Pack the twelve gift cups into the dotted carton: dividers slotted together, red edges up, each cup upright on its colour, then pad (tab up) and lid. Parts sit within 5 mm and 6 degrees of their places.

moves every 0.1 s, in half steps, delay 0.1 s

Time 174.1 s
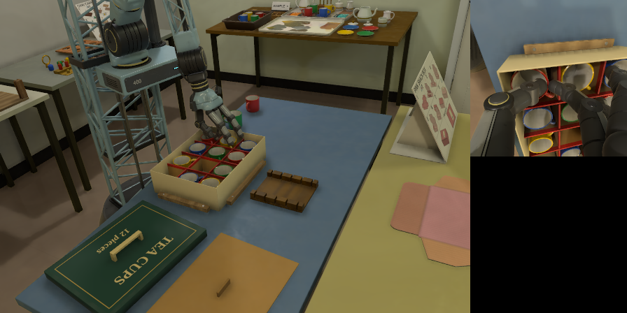C532 R469674569516598490581482444001t500484675i530595676m500509677r470595676e432495596

R500484500t500496500i500505497m500509501r500506497
R502466501t500493501i500516491m500512502r500516491
R505456510t500494501i500517490r500517491
R509456518500502500500t500498501i500516490m500503501r500516490
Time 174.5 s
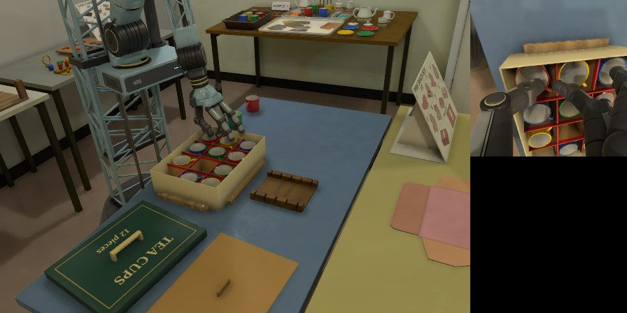C532 R469668569516598490581481444017t500480675i530608669m500519678r470608669e432491605

R511456523500504500500i500513491m500499500r500514490
R514460532499504502500i500511492r500512491e498478571
R523474550499506502500i500508494e503484565
R530486566499508502500r500504497e511490561
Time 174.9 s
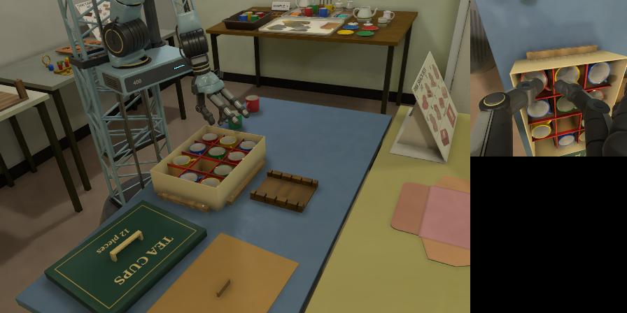C532 R473660577515598490579481442016t500480676i530623658m500519678r470623658e432486620

R536494574501508503500r500501499e516494558
R535496576501508503500i500501499e517498555
R535500576500510500500i500502498e517500555
R537500576500510500500r500502498e516500552
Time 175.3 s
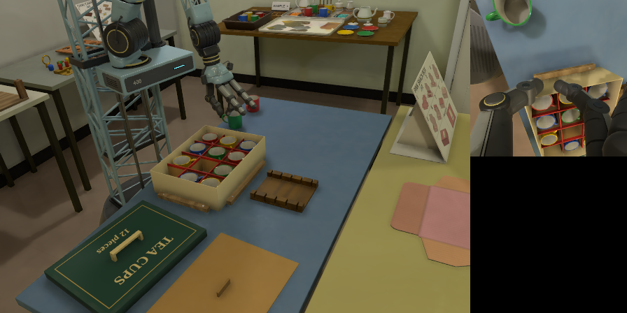C532 R480659593514598489575482436016t500480676i530623659m500519678r470623659e435486633

R537500576502508501500e516502552
R539500577502508501500r500503497e513502553
R539500582500510500500e513504553
R540500586499510502500e513504553
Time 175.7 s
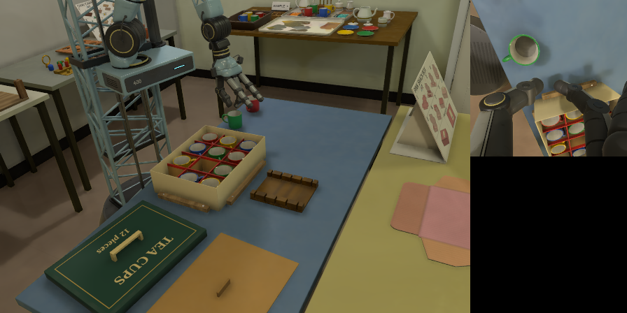C532 R489660610513598488571483432016t500480676i530623659m500519678r470622659e439486645

R544500594501510503500e511506553
R547500597502512501500e512508551
R545500596502512501500e511508548
R545502596502510501500e514510551
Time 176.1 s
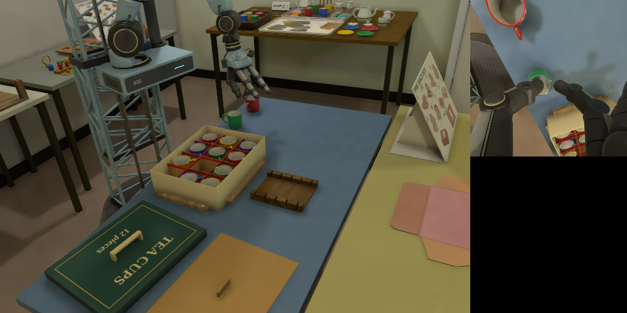C532 R498660631510599487565484426016t500480676i530623659m500519678r470622659e441488657

R545508596502510501500e519518560
R545516594500512500500e525524562
R540530580501510498500e534530554
R528538559503508499500e541530542
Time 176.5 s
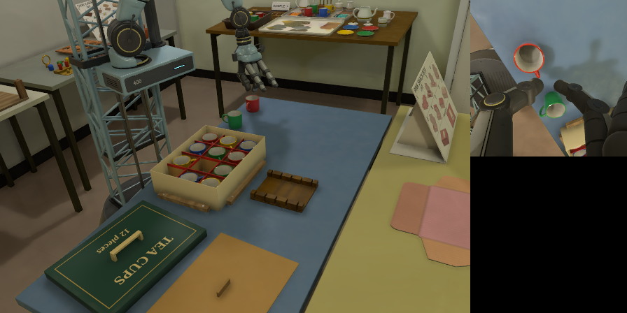C532 R507663651509599487559484421016t500480676i530623659m500519678r470622659e447493671

R515526531e527520520
hold
R498500499
hold
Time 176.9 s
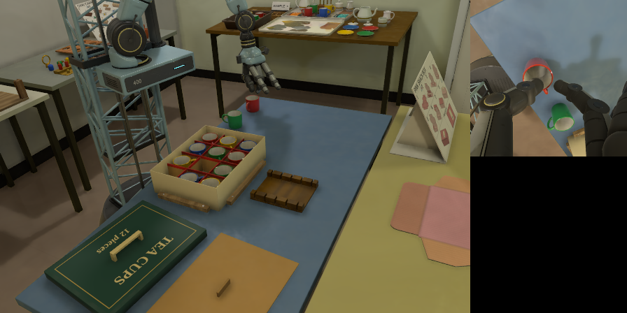C532 R509667655509599488557485420016t500480676i530623659m500519678r470622659e450496674

R499504496t500501500i500502498m500498500r500502498
R503520486m500497499
R505538479t500505498i500499500m500491497r500500499
R506544483t500501500i500503498m500499500r500503497
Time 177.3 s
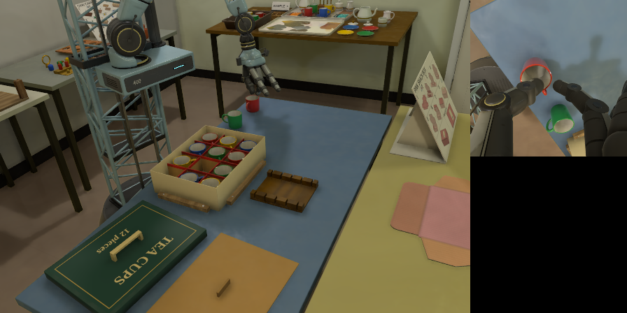C532 R510671652509599488558485420011t500481675i530621660m500515677r470621661e455498672

R503536492t500504499i500502498m500494498r500503498
R499520497t500499501i500505495m500502502r500505495
R501508498t500502501m500498501r500504496
R500502500t500503501m500498502
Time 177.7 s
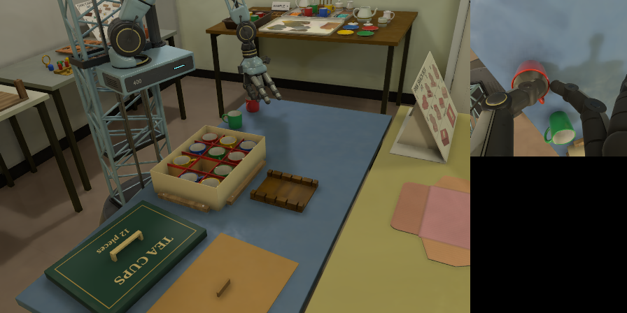C532 R510676651509599488557485420008t500482675i530620661m500513678r470623658e460502672

Rt500504500m500496500
Rt500505500m500495500
R500500500t500505500m500496500
Rt500502499m500496498
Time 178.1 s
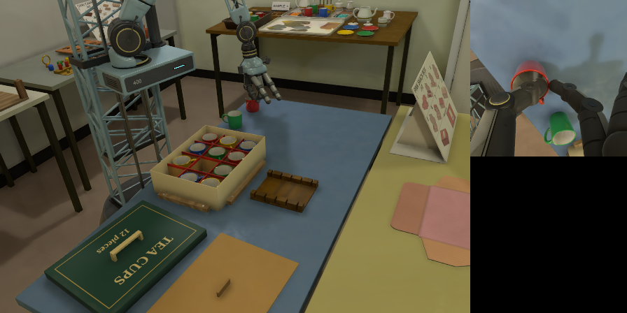C532 R510677651509599488557485420000t500487676i530619662m500510679r470624657e460502672

Rt500510495i500503498m500483491r500496504
R500498500t500518490i500499501m500471483r500493506
R498480499t500521489i500495504m500467480r500493506
R498454499i500491507r500492506
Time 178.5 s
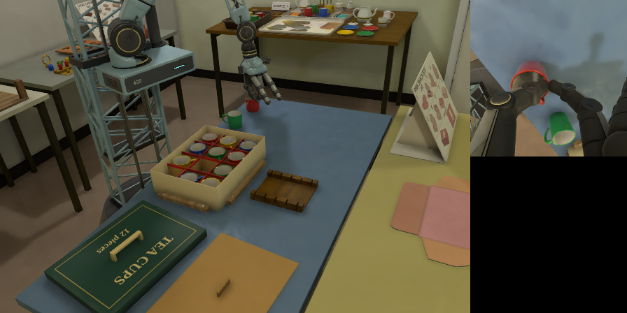C532 R510675651509599488557485420000t500488675i530619662m500508677r470618662e458501672

R498424499500496500500i500492506r500492506
R498404495500490500500t500521489i500494504r500492506
R491400482500472500500i500495503r500492505
R483412462499458502500i500495503r500492505
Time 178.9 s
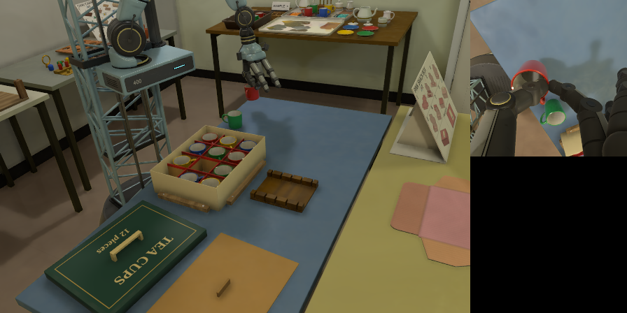C532 R510656650511599489565484426000t500488675i530609669m500508677r470609669e442489666

R479444446499458502500i500494504r500493504
R475474438501462503500i500494504r500493504
R473490438501466503500
R474494436500468500500i500499500r500496502
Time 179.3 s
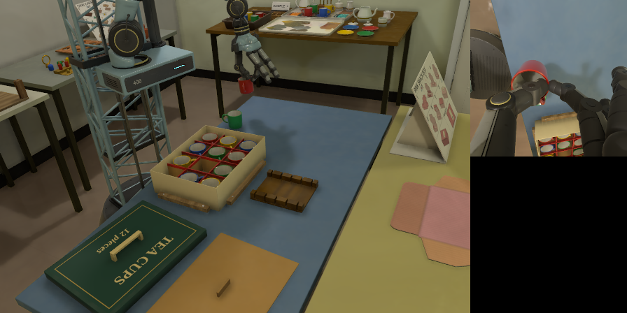C532 R505648637513599492584485449000t500488675i530603673m500508677r470601674e432484653

R473498438500468500500e485494465
R477500439500468500500i500500499r500497501e489496471
R476500441500470500500i500497501r500497501e491496471
R476500443499470502500i500495502r500497501e491496471
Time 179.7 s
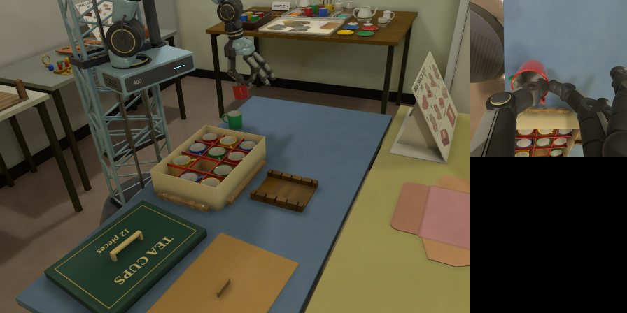C532 R499648624515599496594485470000t500488675i530601673m500508677r470597675e429482645

R477498445499470502500i500494503m500468481r500497501e493498472
R479500446500472500500e490498469
R477500445500472500500e489498464
R477500445500472500500e488500462
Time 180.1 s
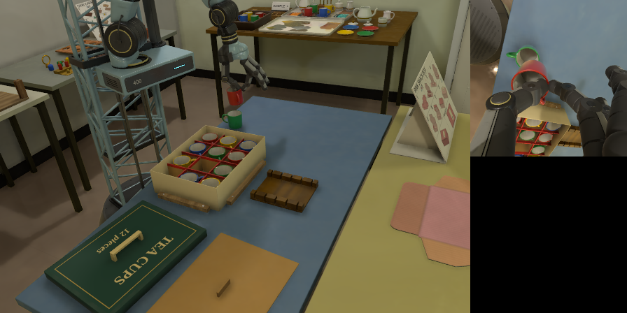C532 R494648612515599499598485491000t500488675i530596676m500508677r470594676e427482638

R479498446500472500500e489500460
R477498445500470500500e490500461
R474500440500468500500e490502461
R475500438500468500500
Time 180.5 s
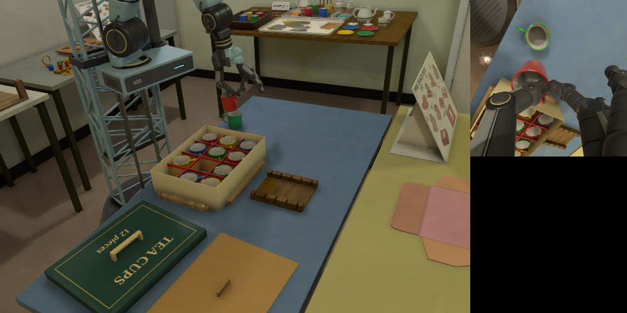C532 R489648600515599502598485514000t500488675i530596676m500508677r470594676e424482629

R474500436499468502500
R471500431499464502500
R469500426500460500500
R468498417500458500500
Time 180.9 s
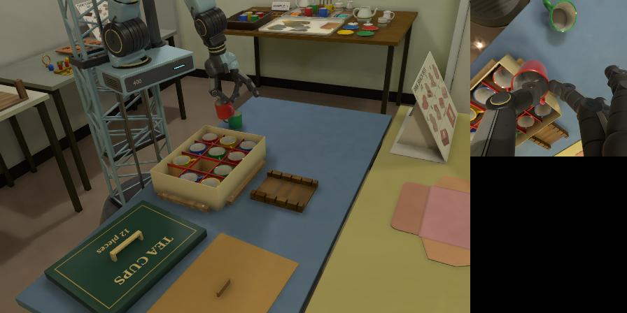C532 R483648585514599506591485540000t500488675i530596676m500508677r470594676e422483619

R463498411500454500500
R461500406500450500500
R460500401500448500500
R459500399499448502500
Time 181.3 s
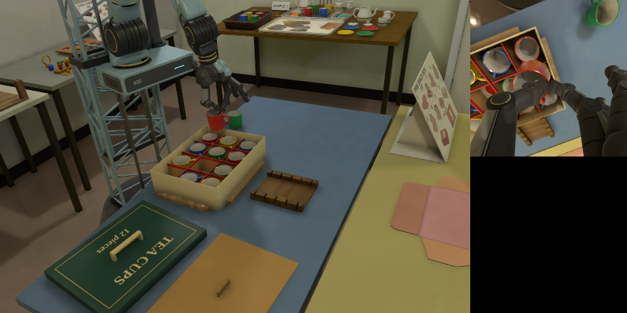C532 R475648565511599511570485570000t500488675i530596676m500508677r470594676e419486606

R459500399499448502500
R459502399498448499500
R459504399498448499500
R462512408500450500500e496530439
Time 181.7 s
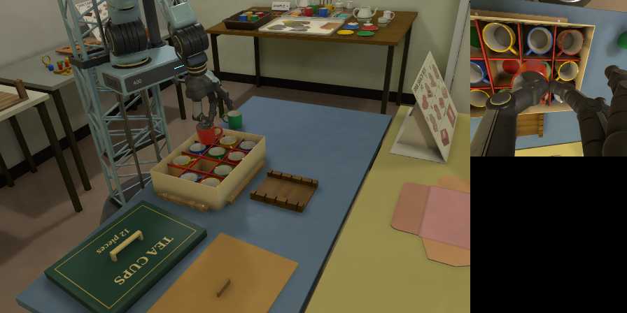C532 R466649543506599514538485591000t500488675i530596676m500508677r470594676e416491592

R469524424499456502500
R479528446497468501500
R490516473498484499500
hold
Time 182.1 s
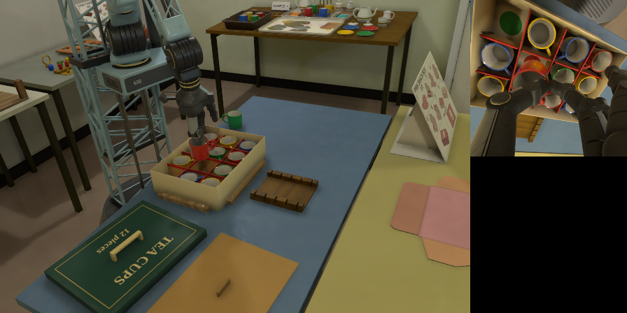C532 R461653531502599515514484598000t500488675i530596676m500508677r470594676e416497582

hold
hold
hold
R502518501500498500500
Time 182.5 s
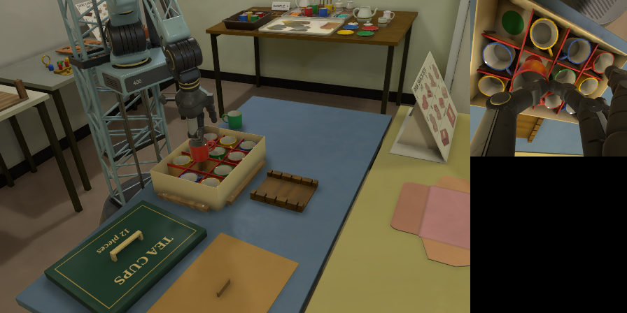C532 R462653531502599515515485598000t500488675i530596676m500508677r470594676e416497583

R504536501
R503550499
R500552500
R500556500500500500500
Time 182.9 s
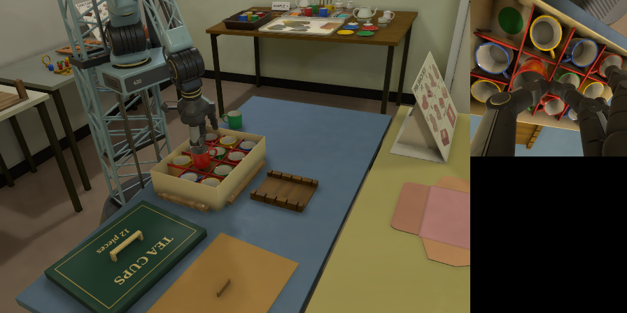C532 R462663531502599515514485598000t500488675i530596676m500508677r470594676e419502577

R500558500
R500548500
R499534502t500516492i500499500m500475487
R499518502t500506498m500491497
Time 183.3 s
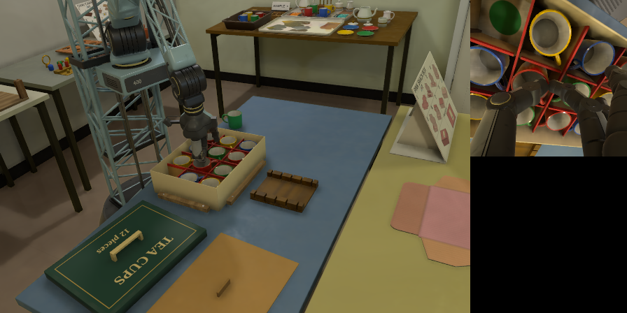C532 R462673531502599516514484598000t500488675i530595676m500508677r470594676e422508570

R500508500t500499500i500501500m500500501
R500502500i500501500m500500499
Rt500499499m500500499
Rt500500499m500501499
Rt500498500m500502500
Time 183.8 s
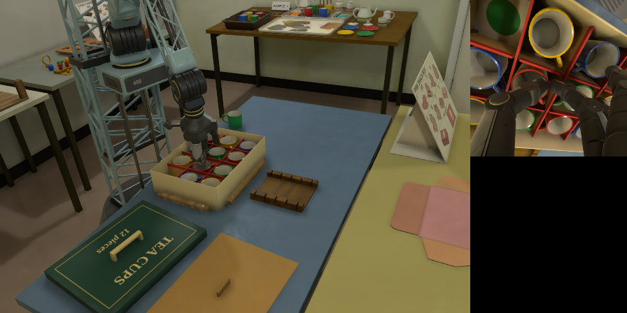C532 R462675531502599515514484598001t500486675i530596676m500509677r470594676e422508570

R500496500t500499500
R500482500t500495500i500505497m500507500r500506497e500490513
R501464503500498500500t500495500i500516491m500509500r500516491e496478524
R504440518500494500500i500520488m500507500r500517491e487462542
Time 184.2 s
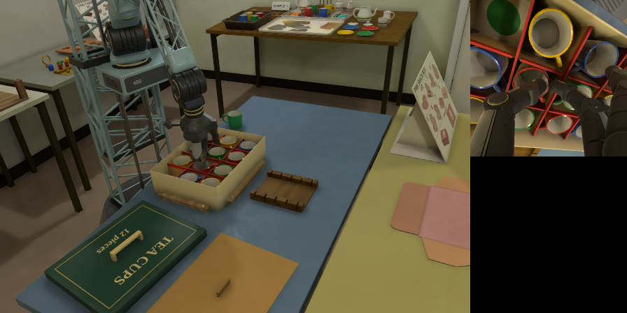C532 R462672531502599515513484598008t500483675i530598675m500514677r470597675e422506572

R507430541502488501500i500516490m500503501r500516490e483454555
R515446571502482501500i500513490r500513491e492456559
R521472596502476501500i500509492r500512491
R526490607502474501500i500507494r500509493
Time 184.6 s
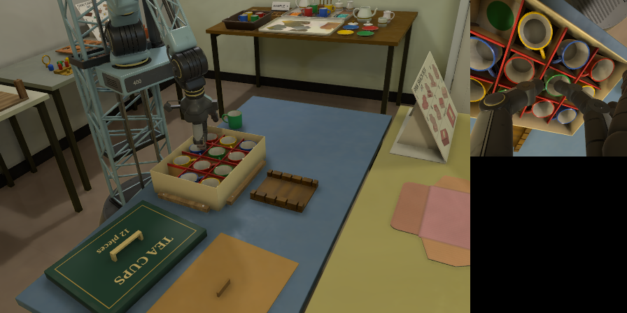C532 R464660543500599516503484599016t500480675i530619662m500519678r470617663e420497584

R526498609502476501500
R526500609502476501500
R523500610502474501500r500501499
R523500610503474499500
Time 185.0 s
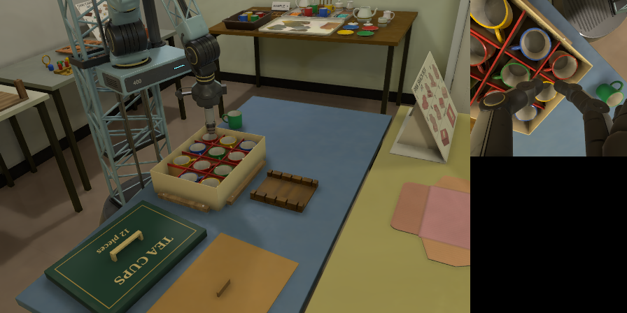C532 R470659566497599516484484597016t500480675i530625657m500519678r470624658e423493594

R524500608503476499500
R524500608502476501500e522488546
R526500609502476501500
R525500610502476501500
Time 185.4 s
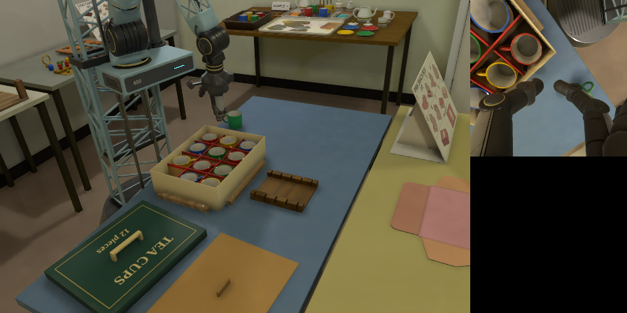C532 R475659590494599515466483593016t500480675i530625657m500519678r470624657e427490604

R524502608502476501500
R524506606503476499500
R523516603503474499500
R519530585502478501500
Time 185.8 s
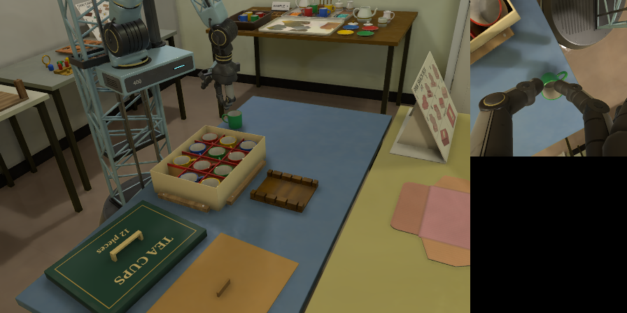C532 R480661614491599515450483585016t500480675i530625657m500519678r470624657e434490611

R516538565502482501500
R509528535
hold
R498500499501500498500
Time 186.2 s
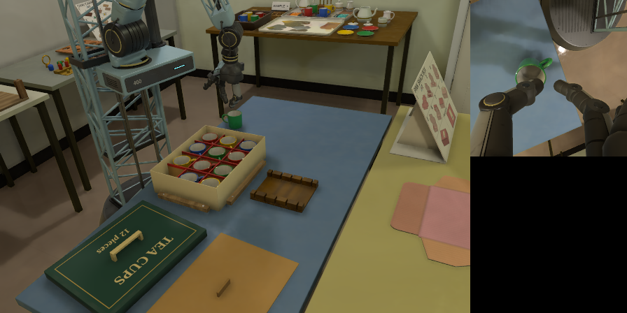C532 R482667625489598514441482579016t500480675i530625657m500519678r470624657e441493612

hold
hold
R502522501500502500500t500500501m500498500
R502542501t500501500m500497499e543526492
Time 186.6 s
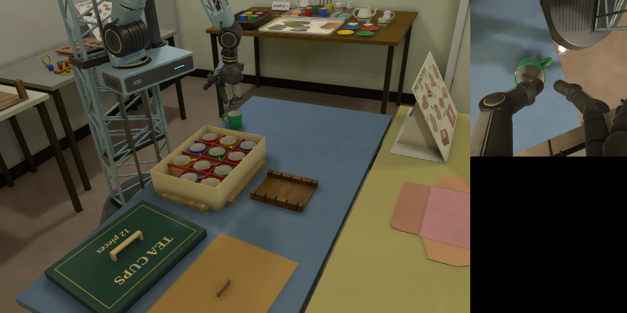C532 R482667625490598514441483579016t500480675i530625657m500518678r470624657e443494611

R504546499500502500500t500505499i500497503m500491497r500497503e546528491
R502534501t500502500i500501500m500498500r500501500e532522492
R498520499t500504500m500497501e519514494
R500510500t500503501i500501499m500498502e509506499
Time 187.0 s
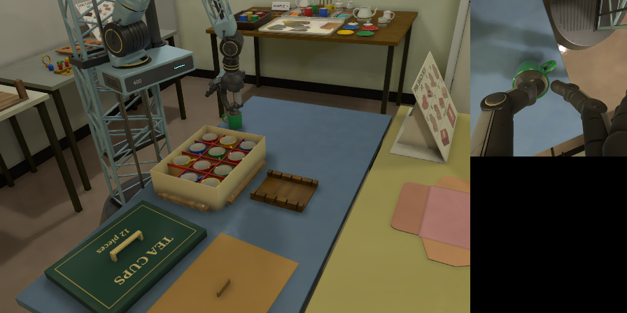C532 R483676625489598514442482580008t500482675i530624657m500513677r470624658e450499609

Rt500504500m500496500e502502501
Rt500504500m500495500
Rt500505500m500495500
Rt500502500m500499500
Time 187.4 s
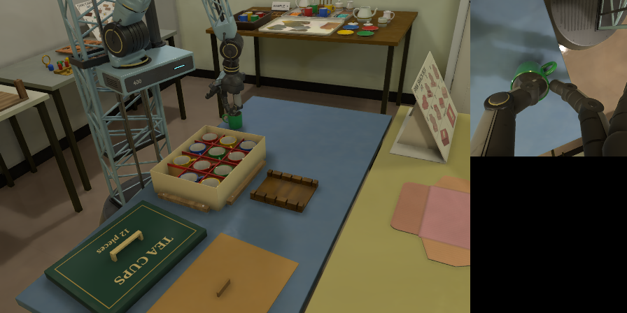C532 R483677625490598514442482580000t500486676i530623658m500510679r470624658e450500609

Rt500507497i500499500m500487494r500499501
Rt500515492i500496503m500474486r500496504
R500498500t500522488i500493506m500466479r500492507
R500480500i500494505r500491507
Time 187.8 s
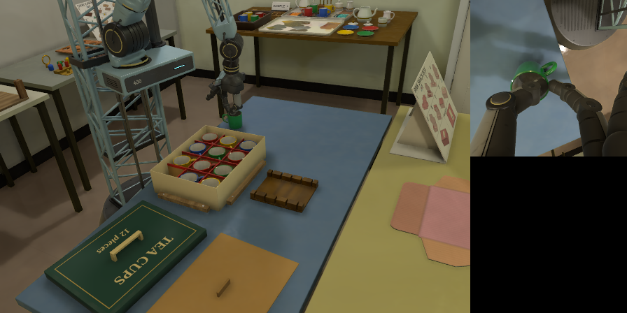C532 R483676625490598514442482580000t500488675i530616665m500508678r470620661e450499609

R500456500t500521489i500495504m500467480r500492506
R497426501500504500500i500495503r500492506
R497406497502510501500i500496503r500492505
R491400482502530501500i500497502r500493505e403444540
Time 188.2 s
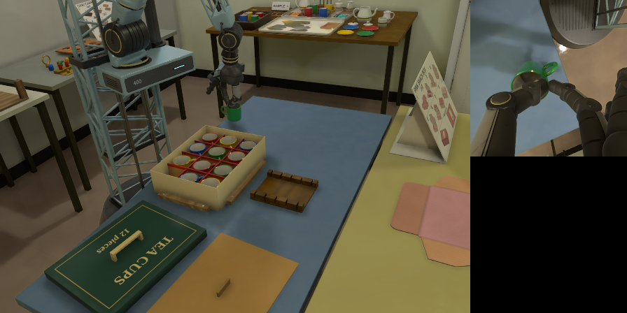C532 R483662625490598515445482582000t500488675i530610669m500508677r470610669e437491613

R485410463500552500500i500495503r500496502
R473438438500562500500i500498501r500497502
R463468411502564501500i500498501r500500499
R460488397502564501500i500497502
